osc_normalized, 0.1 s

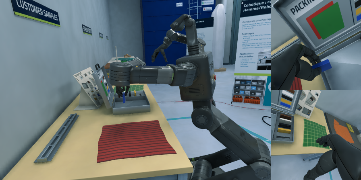R 360 -271 1093, 0 0 -100, 100 0 0, 96, tips 15 -12 123, 21 106 124, 4 106 125, -13 107 122, -28 104 102. L 445 184 932, 9 -13 -99, -85 -53 0, 7, tips 15 -34 124, 24 -56 125, 7 -57 125, -10 -42 56, -22 -41 51. Base. Camera -142 1075 1245, 47 -84 -26, -88 -47 -7

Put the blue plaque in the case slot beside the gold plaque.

[0.000, 0.000, 0.000, 0.000, 0.000, 0.000, -1.00, 0.000, 0.000, 0.000, 0.000, 0.000, 0.000, 0.000, 0.000, 0.000, 0.000, 0.000, 0.000, 0.000, 0.000, 0.000, 0.011, -0.153, 0.001, 0.008, 0.010, 0.001, 1.00, 0.000, 0.000, 0.000, 0.000, 0.000, 0.000, 0.000, 0.000, 0.000, 0.000, 0.000, 0.000, 0.000, 0.000, 0.000, 0.000, 0.000, 0.000]
